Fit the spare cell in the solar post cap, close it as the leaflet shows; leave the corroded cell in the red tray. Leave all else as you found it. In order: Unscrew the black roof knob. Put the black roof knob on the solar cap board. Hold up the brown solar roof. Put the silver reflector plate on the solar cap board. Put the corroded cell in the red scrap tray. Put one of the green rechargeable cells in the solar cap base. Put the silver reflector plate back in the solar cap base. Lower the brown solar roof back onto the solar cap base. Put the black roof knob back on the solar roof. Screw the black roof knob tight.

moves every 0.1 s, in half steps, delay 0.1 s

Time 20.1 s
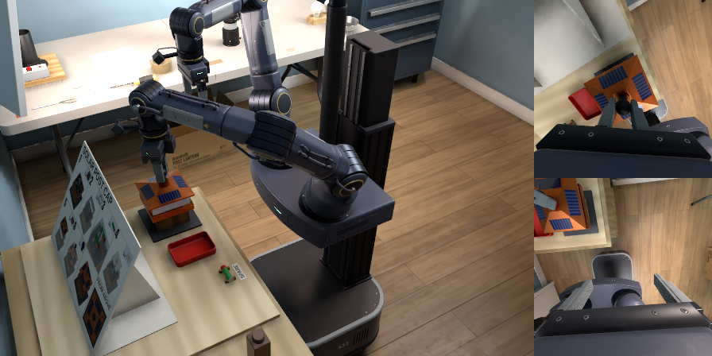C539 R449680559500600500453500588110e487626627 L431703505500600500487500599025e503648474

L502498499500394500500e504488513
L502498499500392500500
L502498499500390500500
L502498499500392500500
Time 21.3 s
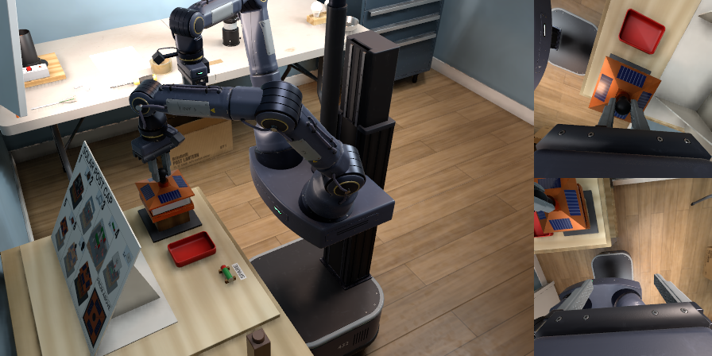C539 R449680559500600500453500588110e487626627 L430703505500600500439500421025e506639485

L504498501500392500500
L504498501500392500500
L504498501500392500500
L504498501500390500500
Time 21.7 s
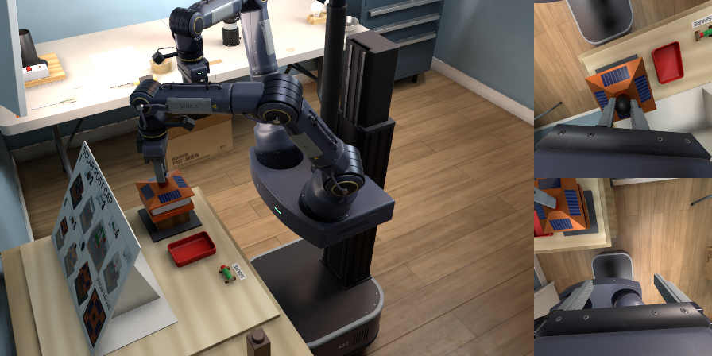C539 R449680559500600500453500588110e487626627 L430703504500600500515500401025e507637489

L504498501500392500500
L504498501500392500500
L504498501500394500500
L504498501500394500500
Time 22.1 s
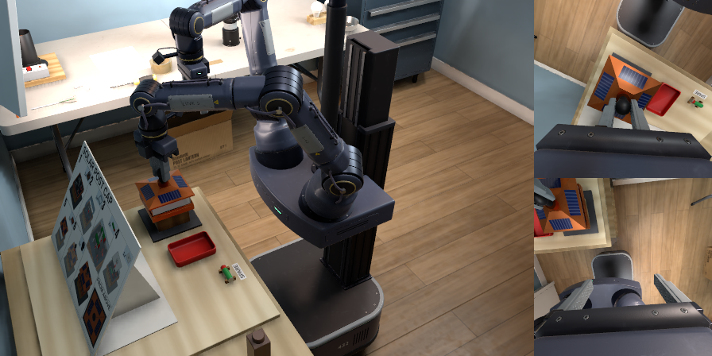C539 R449680559500600500453500588110e487626627 L430703504500600500584500445025e508635494

L503498501500392500500
L503498501500390500500
L503498501500392500500
L503498501500390500500
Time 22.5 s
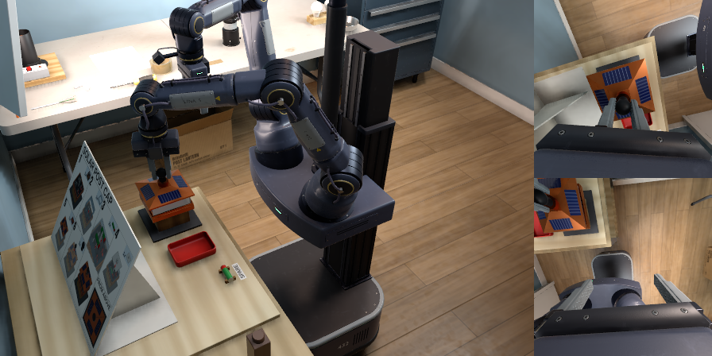C539 R449680559500600500453500588110e487626627 L431703504500600500594500533025e508633501

L503498501500394500500e499496517
L503498501500398500500
L503498501500420500500
L503498501500448500500
